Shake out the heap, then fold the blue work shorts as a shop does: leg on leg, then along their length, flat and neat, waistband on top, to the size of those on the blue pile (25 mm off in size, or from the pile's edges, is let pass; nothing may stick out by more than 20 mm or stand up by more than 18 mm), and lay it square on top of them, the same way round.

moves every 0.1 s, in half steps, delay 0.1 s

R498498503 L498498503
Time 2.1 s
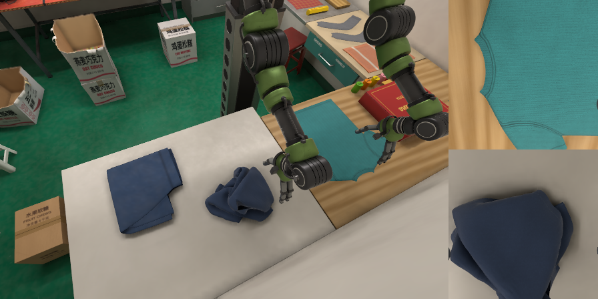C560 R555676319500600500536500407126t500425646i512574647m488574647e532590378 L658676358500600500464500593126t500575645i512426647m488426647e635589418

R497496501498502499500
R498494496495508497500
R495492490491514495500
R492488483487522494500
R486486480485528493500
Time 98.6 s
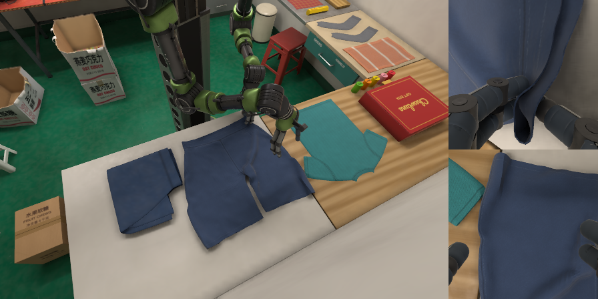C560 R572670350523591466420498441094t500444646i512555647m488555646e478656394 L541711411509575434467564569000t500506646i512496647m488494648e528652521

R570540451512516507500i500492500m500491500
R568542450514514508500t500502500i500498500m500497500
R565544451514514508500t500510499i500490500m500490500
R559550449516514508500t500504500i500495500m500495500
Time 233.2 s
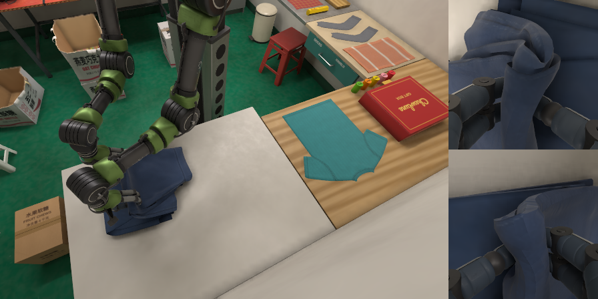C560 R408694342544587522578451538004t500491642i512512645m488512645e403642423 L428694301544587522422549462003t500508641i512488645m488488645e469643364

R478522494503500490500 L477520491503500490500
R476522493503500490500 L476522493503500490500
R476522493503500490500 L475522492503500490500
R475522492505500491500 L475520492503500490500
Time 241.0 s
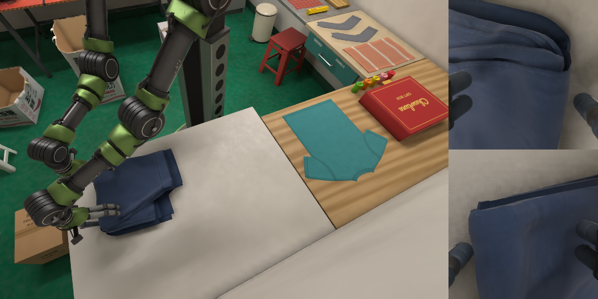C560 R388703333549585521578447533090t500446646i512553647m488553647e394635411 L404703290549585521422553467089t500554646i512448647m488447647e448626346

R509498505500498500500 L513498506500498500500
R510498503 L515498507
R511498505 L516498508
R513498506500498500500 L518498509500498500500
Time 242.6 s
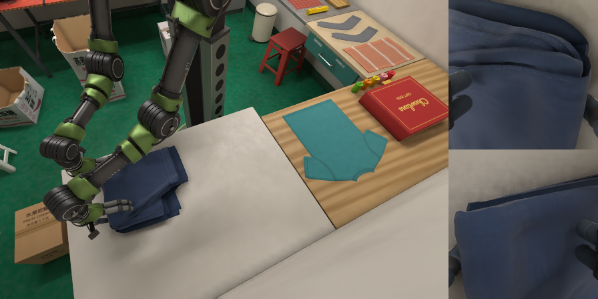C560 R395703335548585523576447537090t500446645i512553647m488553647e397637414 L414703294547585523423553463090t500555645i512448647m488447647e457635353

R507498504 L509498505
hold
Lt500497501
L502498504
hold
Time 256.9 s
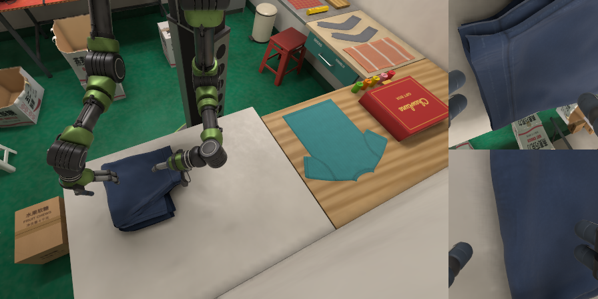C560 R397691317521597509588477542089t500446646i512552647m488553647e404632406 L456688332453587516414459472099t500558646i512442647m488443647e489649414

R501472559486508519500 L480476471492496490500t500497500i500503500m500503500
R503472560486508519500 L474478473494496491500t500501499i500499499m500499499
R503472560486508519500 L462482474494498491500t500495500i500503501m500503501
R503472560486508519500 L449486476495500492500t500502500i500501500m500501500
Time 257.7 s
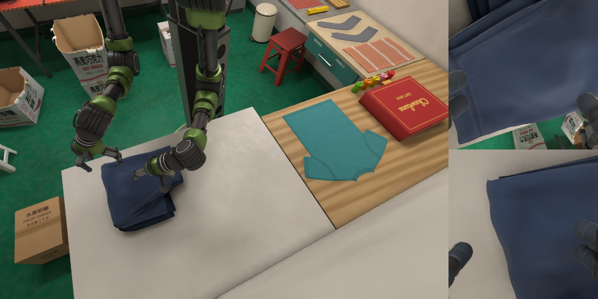C560 R397682336499600491593504535089t500446646i512552647m488553647e408646432 L442682322461592510410465473093t500555646i512445646m488445647e494650406

R520486578488508520500 L430488483495500497500t500501500
R525490583489508522500 L432488482493500496500t500501500
R527492587490508520500 L432488482493502496500
R526492584490506520500 L432488482496502495500t500500499i500502500m500501500
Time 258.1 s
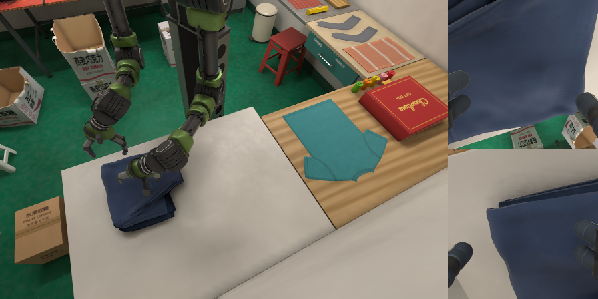C560 R400680349486598484594518530089t500446646i512552647m488553647e409649446 L430681319464593508409467474092t500555646i512446647m488446647e494651399

R525494578491506518500 L436490482496500495500t500495500i500506500m500505500
R520494566492506516500 L446492486t500499500i500502500m500501500
R517496553494506513500 L458492488497500498500i500499500
R512496538495504509500 L473494495
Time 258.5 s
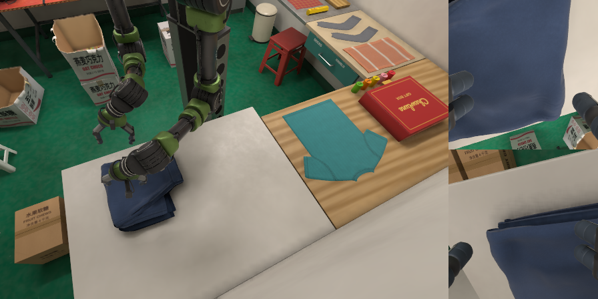C560 R404679361476595480592529526089t500446646i512552647m488553647e408651457 L420680316467594506408469475088t500553646i512449647m488448647e491651393

L485496498
hold
hold
hold
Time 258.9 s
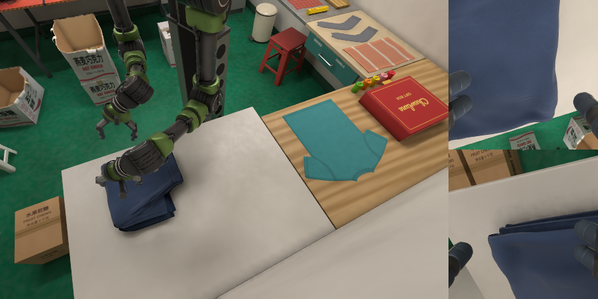C560 R404679363474594479592531525089t500446646i512552647m488553647e407651459 L418679315467594506408469475090t500554646i512447647m488447647e491651392

hold
hold
L502498501
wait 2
R501494503 L502496501
R501482503e500484500 L502484501e500484500
R501464503e500466500 L502464501e500466500
R502446501e501450498 L501444503e499450497
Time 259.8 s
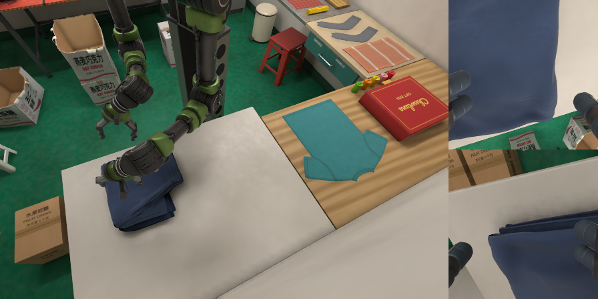C560 R404678363474594479592531525089t500446646i512552647m488553647e407649459 L419678315467594506408469475090t500554646i512447647m488447647e491649392

R501436503e502446497 L501434503e498446496
R501436503e501446498 L501436503e498446496
R499442502e501446498 L499442502e499446497
R499446502e500446500 L499446502e498446499
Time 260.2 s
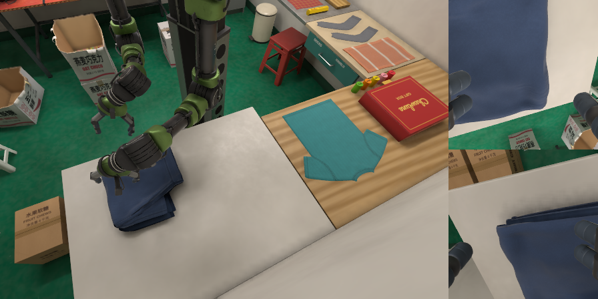C560 R405667363474594479592531525089t500446646i512552647m488553647e407640459 L419668315467594506408469475090t500554646i512447647m488447647e491640391

R500450500e500446500 L499450502e500446500
R501460503e499448502 L501460503e501448503
R501476503e499464502 L501476503e501464503
hold
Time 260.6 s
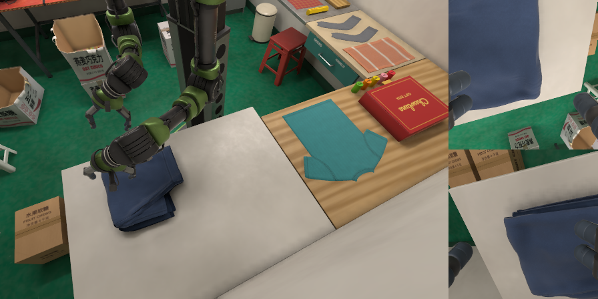C560 R404660363474594479592530525089t500446646i512552647m488553647e407631459 L419660315467594506408469475090t500554646i512447647m488447647e491631392

R501498503
hold
hold
B499501501
B492505506
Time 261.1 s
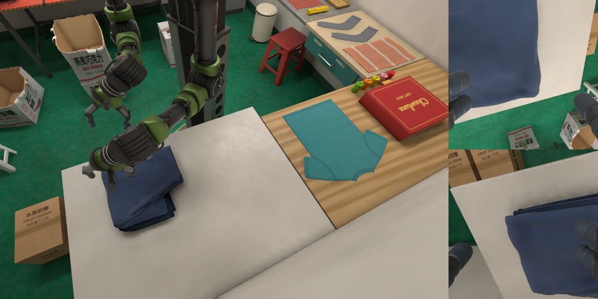C560 R405659363474594479592530525089t500446646i512552647m488553647e407631459 L419659315467594506408469475090t500554646i512447647m488447647e491631392

B479512516
B464519526
B454524534
L516494508499500502500 B449527537
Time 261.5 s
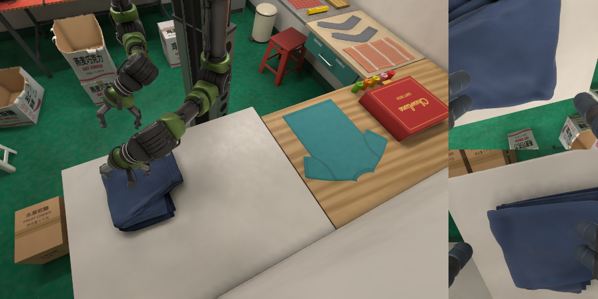C560 R422659365476594477590530531089t500446646i512552647m488553647e419631461 L440660318467594504410470469090t500554646i512447647m488447647e508631400

B449527537
B454524533
B465518527
B478511517
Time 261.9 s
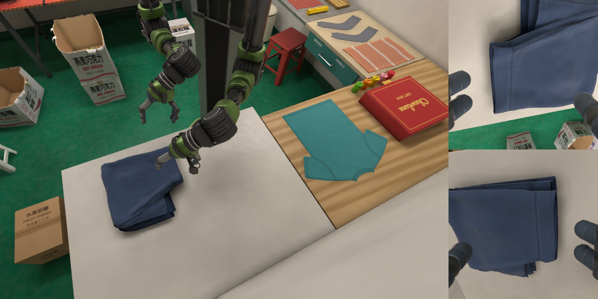C560 R452659372478594475587531539089t500446646i512552647m488553647e438631466 L474659326466594500414469461090t500554646i512447647m488447647e531631413

hold
L490502494
hold
hold
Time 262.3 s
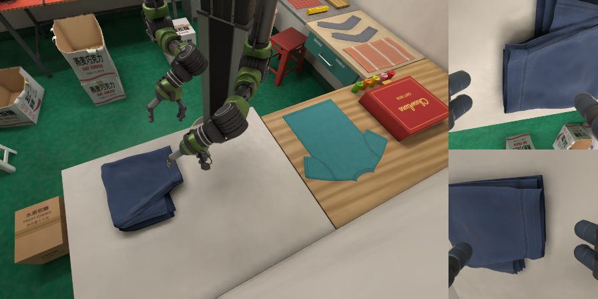C560 R453659372479594475586530540089t500446646i512552647m488553647e439631467 L475659327467594500414469460090t500554646i512447647m488447647e533631415

hold
L508496507
hold
hold
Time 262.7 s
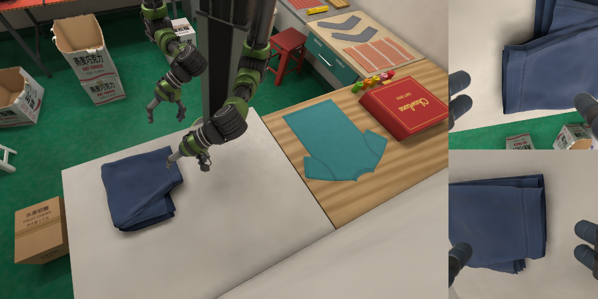C560 R454659372478594474586531540089t500446646i512552647m488553647e439631467 L477659327466594500414469460090t500554646i512447647m488447647e534631415

hold
hold
hold
hold
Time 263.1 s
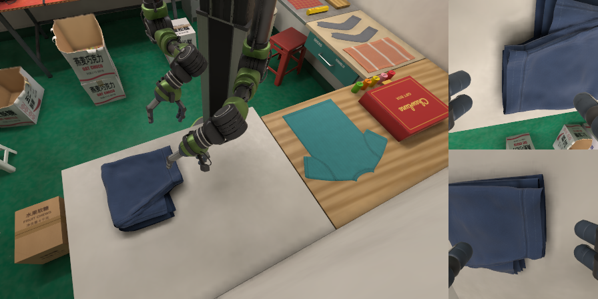C560 R453659372479594475586530540089t500446646i512552647m488553647e440631466 L476659327466594500414469460090t500554646i512447647m488447647e534631415

R502508501t500501500i500499500m500499500 L499508506499500502500i500502500m500501500
R499522497499500502500t500504500i500498500m500497500 L496520507t500497500i500503500m500502500
R498540492498500503500t500503500 L489538510498500503500t500486500i500512500m500511500
R496552488497500505500t500507500i500495500m500495500 L485552510497500505500t500496500i500505500m500504500
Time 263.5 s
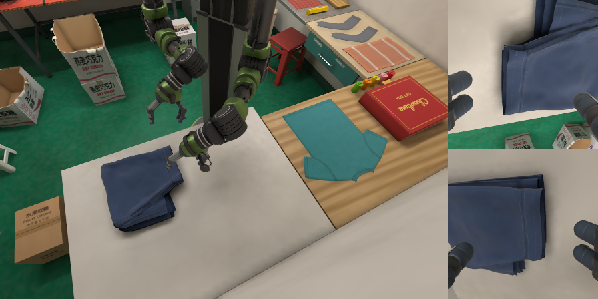C560 R454662371478594474586531540085t500448646i512551647m488551647e440631466 L475662327466594500414468460083t500550646i512450647m488450647e534631416

R495564485497500505500t500517499i500487500m500486500 L481564512496500507500t500497500i500504500m500504500
R496570484496500507500t500505500i500496500m500495500 L480572514495500509500t500493499i500507500m500506500
R496574484496502507500t500502500i500496500m500497500 L481576516495500509500t500482498i500514499m500513499
R497576482496502507500t500504500i500496500m500496500 L480578518497502510500t500496500i500505500m500504500
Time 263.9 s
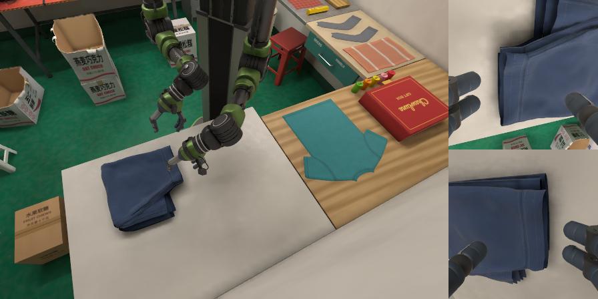C560 R453674368474593473585535539069t500457645i512544647m488543647e440631466 L472674329462592497415464461063t500540645i512460646m488458647e535631419

R497578482496500507500t500502500i500497500m500497500 L478576517497502510500t500498500i500502500m500502500
R494578482498500508500t500505500i500497500m500496500 L479576515495500509500t500501500i500501500m500503500
R494578482498500508500t500514498i500489499m500489499 L479576515495500509500t500494500i500504500
R494576482497500505500t500501500i500499500m500499500 L479576515496500507500t500497500i500503500m500503500
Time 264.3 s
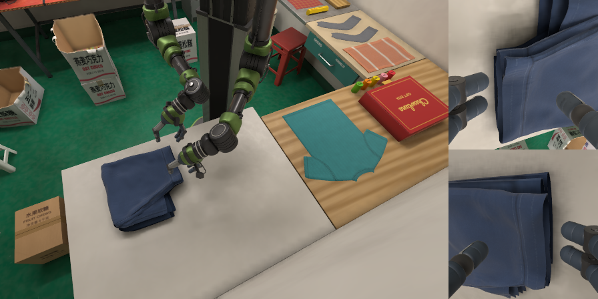C560 R452687365470591471583540538058t500463645i512539647m488538646e442630462 L468687331457590496417459462056t500536645i512464646m488463647e536631421

R496570488t500506499i500494499m500494499 L482570510497500505500t500496500i500503500m500503500
R494564494t500496501i500499500m500500501 L488564504t500493498i500506499m500506499
R493558496 L491558499t500499500i500501500m500501500
R491554499 L493554500t500502500m500501500
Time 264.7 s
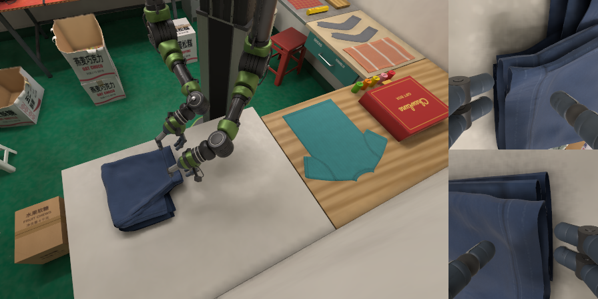C560 R451699363469590470583541538052t500465645i512535646m488535647e444630458 L466699332455589495418456463045t500530644i512468646m488467646e535631419

R494546499 L493546500t500504501
R494538499 L494538499i500499500
R496530500 L494530499
R495524501 L496524500
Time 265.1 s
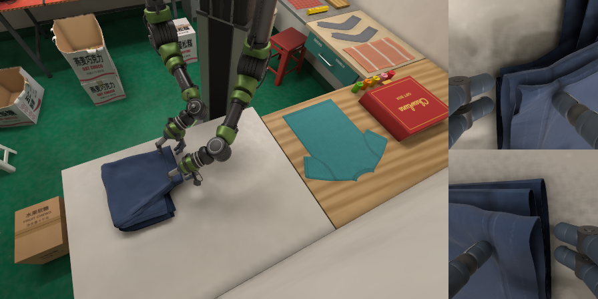C560 R450706362469590470583541538053t500464646i512535646m488535647e445630456 L464706331455589495418456463050t500534645i512467646m488467646e534631415

R497518501 L497518501
R497514501 L497512501
L499508502
hold
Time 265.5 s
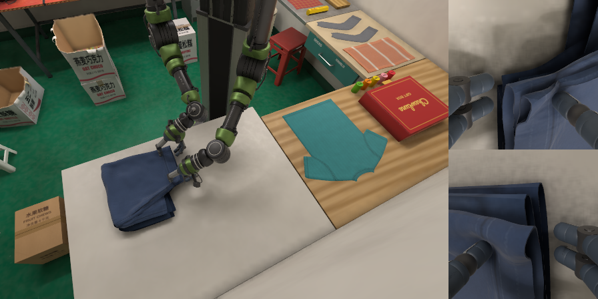C560 R450708362469590470583541538054t500464645i512535646m488535647e446629455 L464708331455589494418456463050t500534645i512467646m488467646e533631414

R497504501500500500500
R497504501
hold
hold
R501504503501500503500t500502500i500499500m500498499 L502502501499500502500t500498500i500501500m500502500
